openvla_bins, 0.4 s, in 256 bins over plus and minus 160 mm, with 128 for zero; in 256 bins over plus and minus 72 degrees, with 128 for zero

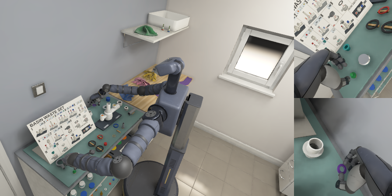R -479 67 1649, -15 81 57, -99 -13 -7, 13, tips 18 26 107, 18 65 108, 6 43 65, -10 41 59, -21 40 53. L -454 418 1123, -15 81 57, 61 53 -59, 27, tips 15 -26 124, 24 -67 125, 6 -68 125, -10 -40 66, -22 -39 59. Base. Camera 1131, 14 -81 -57

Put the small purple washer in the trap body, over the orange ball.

155 116 55 129 123 124 25 128 128 128 128 128 128 128 129 128 127 129 127 128 128 128 128 128 128 128 128 128 70 128 128 128 128 128 128 128 128 128 128 128 128 128 128 128 128 128 128
